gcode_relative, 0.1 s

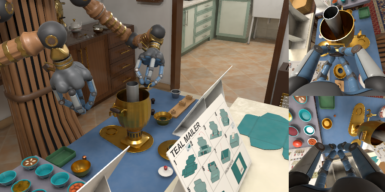R 607 -315 1040, 0 26 -97, 72 67 18, 13, tips 0 -16 179, 17 0 179, 0 17 179, -16 0 179. L 596 122 966, 20 -68 -70, -81 -52 28, 23, tips 0 21 178, 21 0 178, -1 -21 178, -21 -1 178. Base. Camera 1270 -899 1504, -50 74 -45, 83 55 -2

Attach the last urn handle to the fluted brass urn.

T1 G91 G1 X0.0 Y0.0 Z0.0 A0.0 B0.0 C0.0 S13.1
T2 G91 G1 X-1.3 Y-0.3 Z-0.6 A0.0 B0.0 C0.0 S7.8
